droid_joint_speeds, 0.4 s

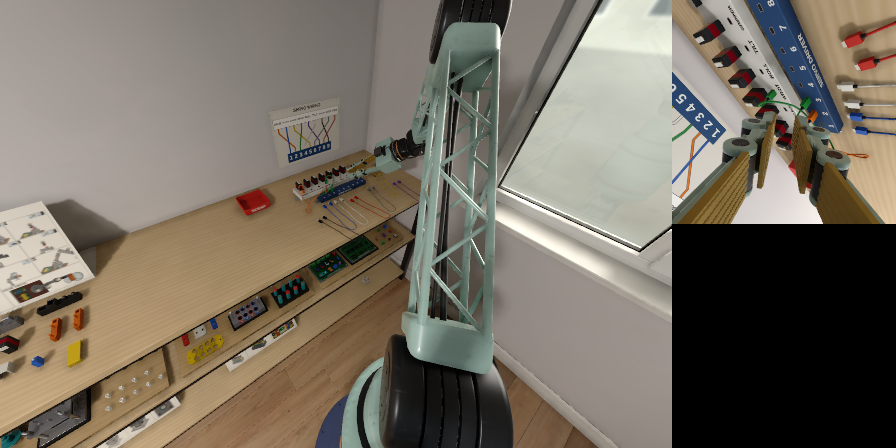R joints 49 52 94 75 53 9, 816 -515 147, 70 37 -61, -69 56 -45, 20. Torso joints 166. Base. Camera 46 160 752, 59 -44 -68, -60 -80 0

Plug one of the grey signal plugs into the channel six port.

[0.19, 0.13, 0.44, 1.34, 0.16, 0.08, 0.89, 0.000, 0.000, 0.000, 0.000]
